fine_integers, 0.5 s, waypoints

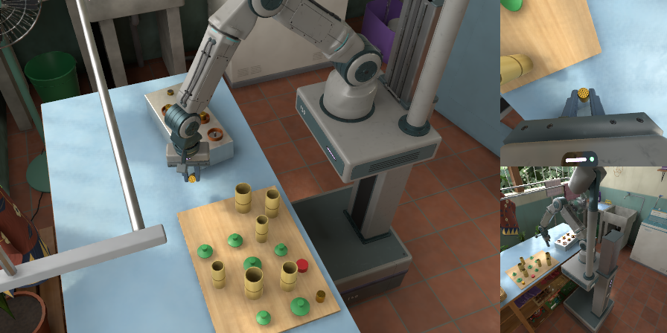R 564 60 886, -3 -5 -100, 96 -29 -1, 20. Base. Camera 712 947 1896, -23 -63 -74, -94 34 0
56389,6042,88621,25019,18544,-809,2044,0,0,0

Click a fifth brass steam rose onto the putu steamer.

54620,-1824,91621,28270,18100,7717,0,-7,0,11
